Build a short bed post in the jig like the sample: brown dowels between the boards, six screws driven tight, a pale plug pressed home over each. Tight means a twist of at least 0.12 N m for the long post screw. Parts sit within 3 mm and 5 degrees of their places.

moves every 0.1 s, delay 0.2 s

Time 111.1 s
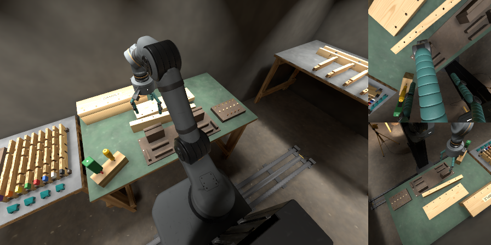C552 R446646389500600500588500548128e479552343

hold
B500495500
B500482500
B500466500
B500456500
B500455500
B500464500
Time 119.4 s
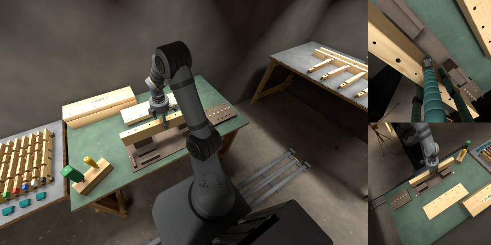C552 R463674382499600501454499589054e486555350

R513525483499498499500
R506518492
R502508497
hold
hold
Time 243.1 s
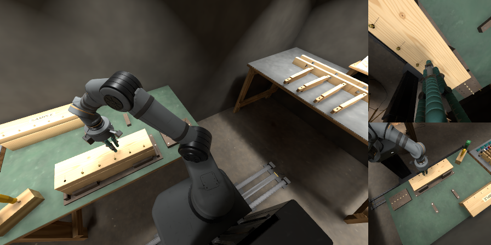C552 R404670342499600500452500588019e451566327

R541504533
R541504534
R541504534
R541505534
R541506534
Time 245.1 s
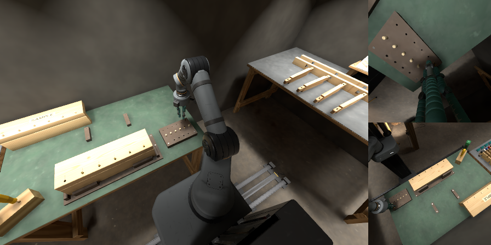C552 R492691416500600500452500588019e505577373

R502513501501500500500e500509504
R499504500
hold
hold
R499501500
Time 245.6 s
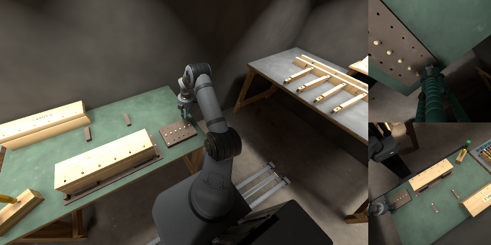C552 R496699419500600500452500588020e509586377

R498504500
R498506500
R499507500
R500505500
R501503500
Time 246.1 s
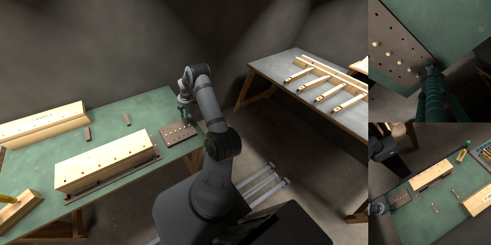C552 R496701419500600500452500588019e508587377

hold
hold
R500500500500500500480
hold
hold
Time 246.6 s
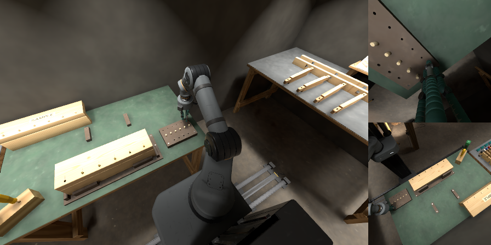C552 R496702419500600500452500588019e508588378

hold
hold
hold
hold
hold
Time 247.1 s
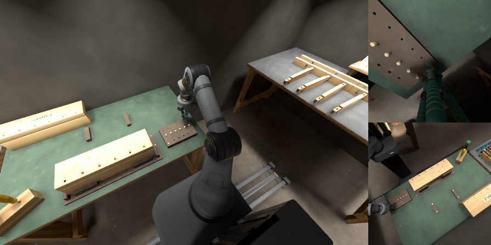C552 R496702419500600500452500588008e508588378

hold
hold
R500490500
R500479500
R500467500
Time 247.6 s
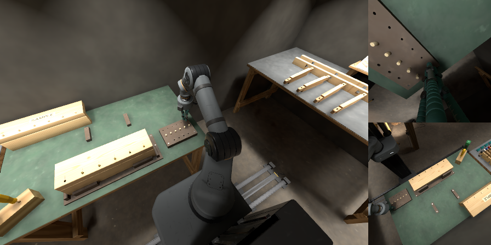C552 R496702419500600500452500588007e508588378

R500459500
R500454500
R500453500
R499454500
R500457500
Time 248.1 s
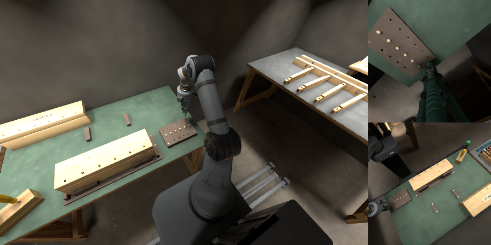C552 R496681419500600501452499588007e510576372

R500466500
R500476500
R499488500
R500497500
hold
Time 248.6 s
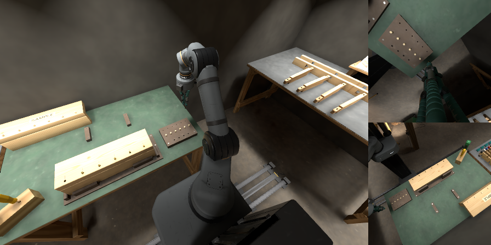C552 R496662419500600501452499588007e511566367

hold
hold
B500505500
B500512500
B501521500
B501529500
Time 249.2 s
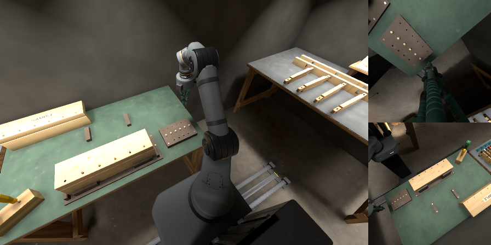C552 R495662419500600500452500588007e510566366

B500537500
B500544500
B500550500
B500555499
B500560499
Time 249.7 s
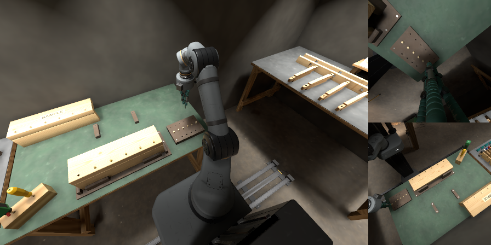C552 R496662419500600500452500588007e510566366

B501564500
B501567500
B500568500
B500569500
B500570500
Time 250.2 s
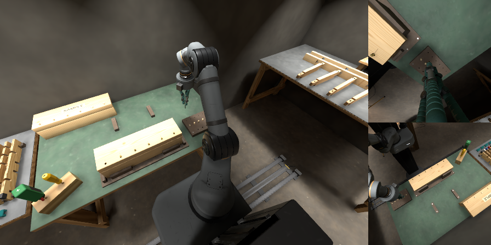C552 R496662419500600500452500588007e511566366

B500569499
B500566499
B500561500
B500557500
B501552500
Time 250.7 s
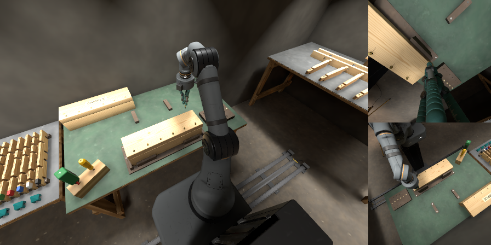C552 R496662419500600500452500588007e511566367

B501547500
B499539500
B499532500
B501524500
B501516499
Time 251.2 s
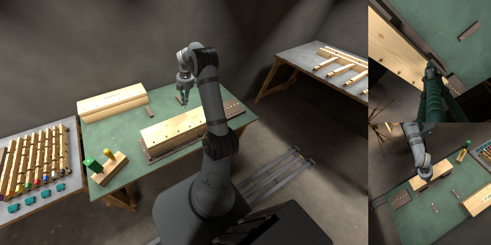C552 R496662419501600500452500588007e512566366

B500507500
hold
hold
hold
hold
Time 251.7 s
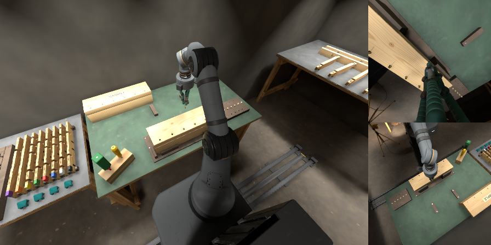C552 R496662419500600500452500588007e511566367

hold
hold
hold
R493499490
R485498478
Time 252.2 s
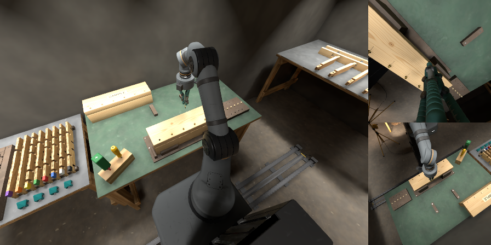C552 R496662419500600500452500588007e511566366

R477497465
R471497457
R469497455
R469498455
R470498454
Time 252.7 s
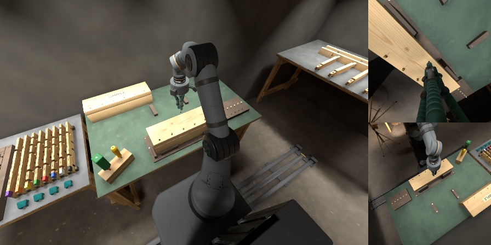C552 R486661405500600501452499588007e507559357

R470498454
R469499454
R469501455
R469502456
R471504458
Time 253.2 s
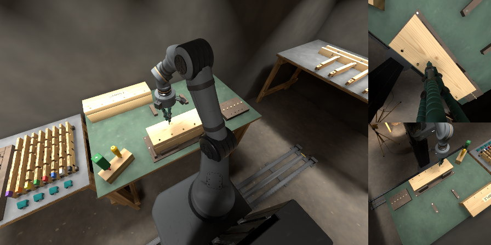C552 R469660380500600501452499588007e499551343

R480509469
R488513481
R495509492
hold
hold
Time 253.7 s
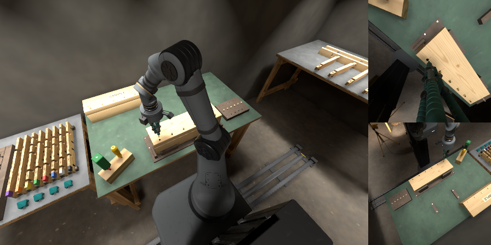C552 R457664361500600500452500588007e491550336

hold
hold
R500502501
R501504501
R503505500
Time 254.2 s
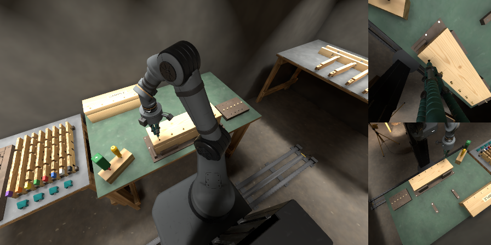C552 R456665360500600500452500588007e491550336

R503505500
R503505500
R502505500
R501505500
R500505501
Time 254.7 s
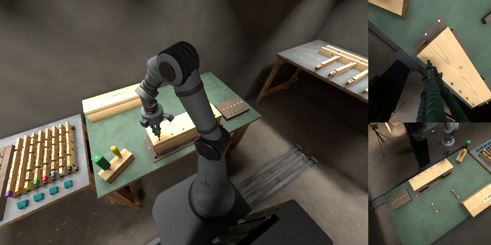C552 R458667360500600500452500588007e490551337

R500506500
R500506500
R500505500
R500505500
R500506500
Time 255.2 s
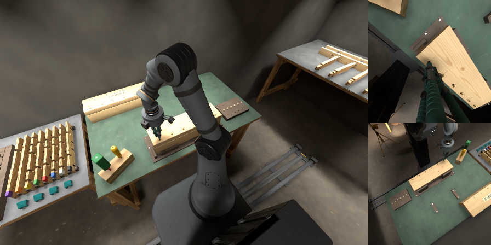C552 R458670360500600500452500588007e489552338

R500506500
R500505500
R500505500
R500506500
R500506500
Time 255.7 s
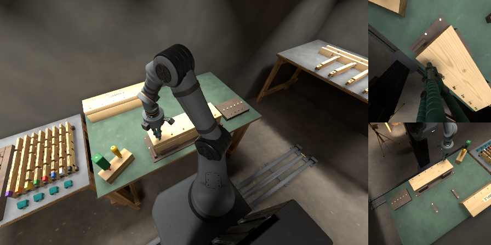C552 R458673361500600500452500588007e487553339

R500505500
R500505500
R500504499
hold
hold
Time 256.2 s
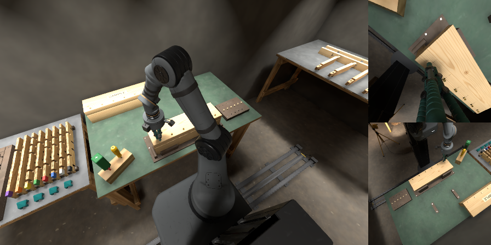C552 R458676361500600500452500588007e486555340

R500500500
R500501501
R500502501
R500503500
R500503500
R500502500
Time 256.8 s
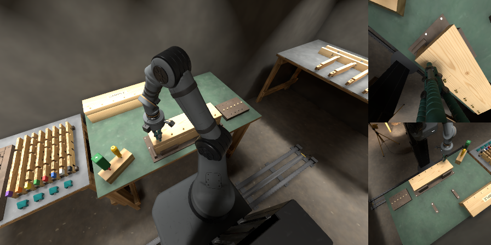C552 R458677361500600500452500588007e485556341

hold
hold
R499501501
R499502501
hold
hold
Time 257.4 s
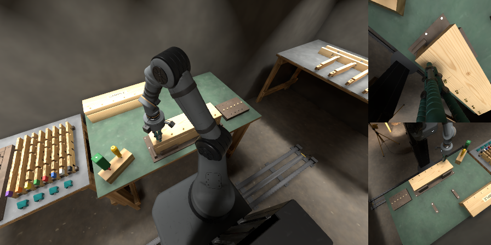C552 R458678361500600500452500588007e485556341

R499501501
R499500501500499500512
hold
R499500501500500500500
hold
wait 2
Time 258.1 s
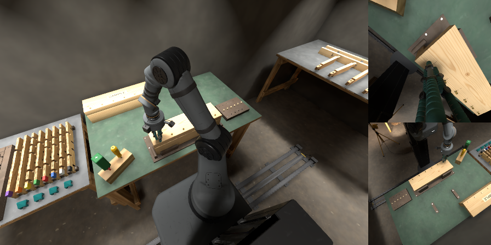C552 R458678361500600500451500587019e485556341

hold
R500493500
R498485499500500500540
R489480494500497500540
R478479487500494500540
R465479481500493500540
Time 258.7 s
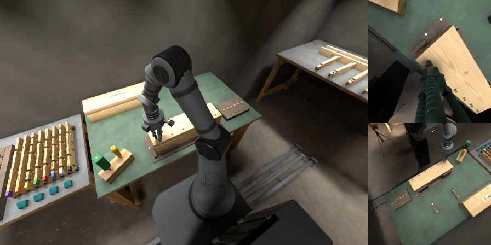C552 R457675360500600500452500588019e486554339

R457480477500492499540
R455481476500491499535
R454483476500491500500
R455484475500491501500
R454484475500491501500
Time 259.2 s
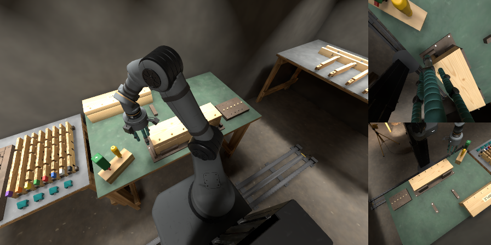C552 R439663350501600500440500580056e479551331

R454485475500491500500
R453486475500490500500
R453488474500490500500
R454489474500491500500
R453490475500491501500
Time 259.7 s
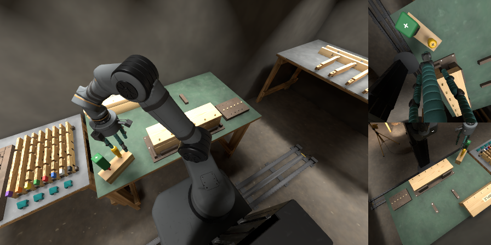C552 R413655336500600500427500568073e463554323

R456494477500492501500
R469503483500494501500
R483511491500497501500e487513497
R494509498
hold
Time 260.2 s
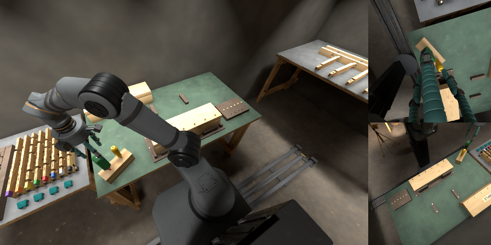C552 R391651323501600500417501556073e446560315

hold
hold
R500510499
R500521499500500501500
R500530500
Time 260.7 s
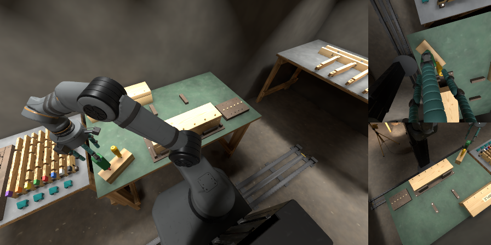C552 R389653322500600500417500555073e444562315

R499535500
R500538500
R500537500
R500530500
R500521500
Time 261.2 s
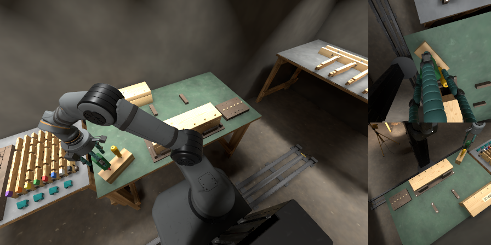C552 R389670322500600500417499555074e440569316

R500511500
hold
hold
R500499500500500500460
R500500500500500500460
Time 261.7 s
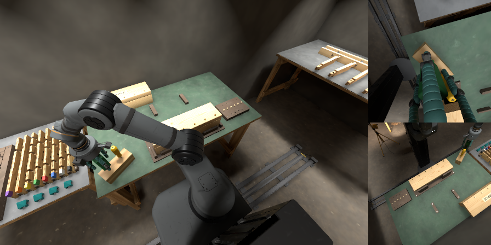C552 R389680322499600500417499555073e438574316

R499500500500500500460
R500500500500500500460
R500500500500500500460
R500500500500500500460
R500500500500500500490
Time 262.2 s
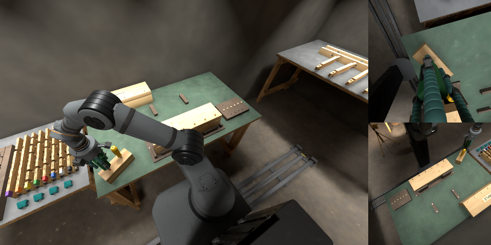C552 R388680322499600500417499555050e438574316

R500500500500500500490
R500500500500500500490
hold
hold
hold
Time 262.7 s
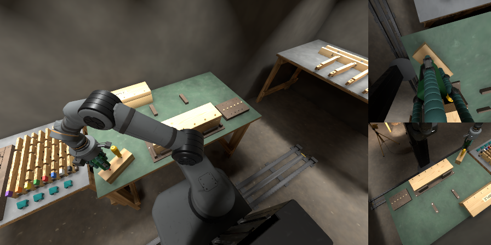C552 R388680322499600500417499555049e438574316

hold
R500492500
R500483500
R501475500
R501469499
R500465499
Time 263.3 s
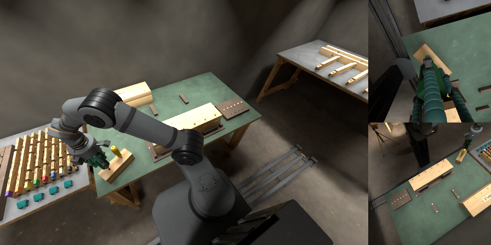C552 R389675322499600500417499555049e439572316

R500462500
R501458501
R504455502
R508452504
R514452507
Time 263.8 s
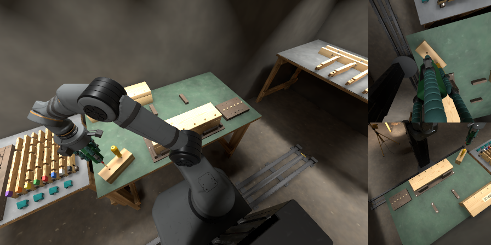C552 R389655322499600500417499555049e445563315

R521456512
R527461516
R534468519
R540476522
R544485524
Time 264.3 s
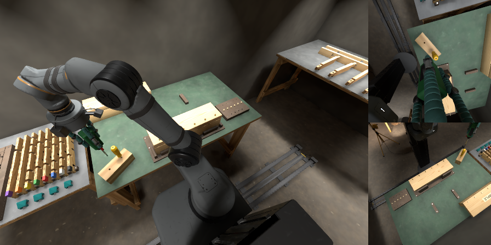C552 R400631328498600500416498555049e457553316

R545492525
R545499525
R546503525
R545507525
R544510524500500500500
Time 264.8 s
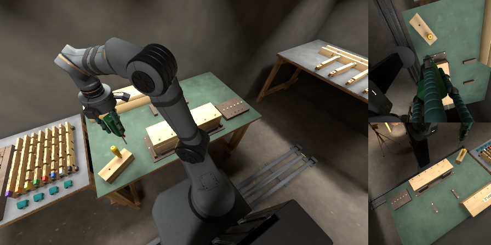C552 R423626342498600501417498555049e477546320

R543514524
R543516524
R541519523
R537521520
R526520514
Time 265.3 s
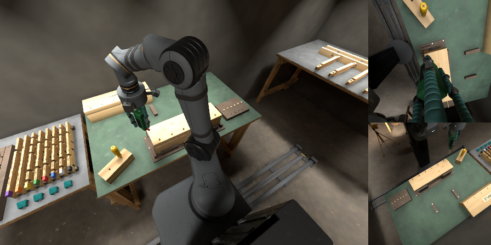C552 R447634355498600501416498555049e495543324

R514517507
R505509502
R502502500
hold
hold
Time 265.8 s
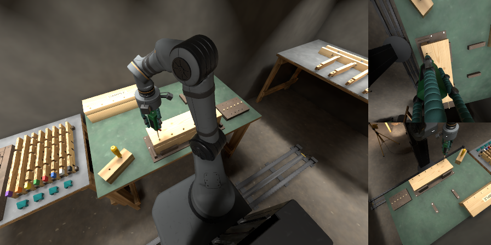C552 R457643360498600501417498555049e500544327

hold
hold
R499501500499500499500
R498503501
R498508501
R499511500
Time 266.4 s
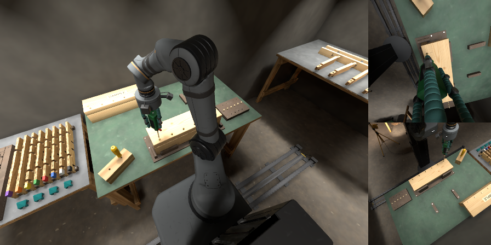C552 R457643361499600500417499555049e499544328

R501510499
R501511500499500500500
hold
R498511500
R498512500
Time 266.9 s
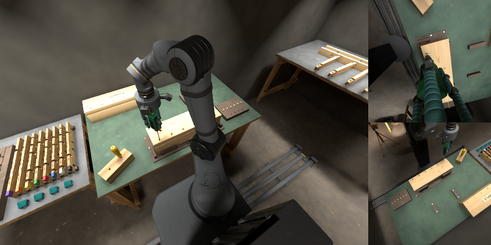C551 R456645362500600501417499555049e497544329

hold
R499512502
hold
R499511499
R498511500
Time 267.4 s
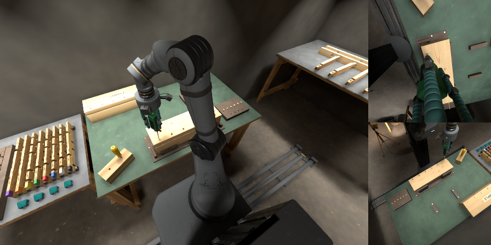C552 R456645362499600501417499555049e497544329

R498511502
R500511502
R500511499
hold
R498510502
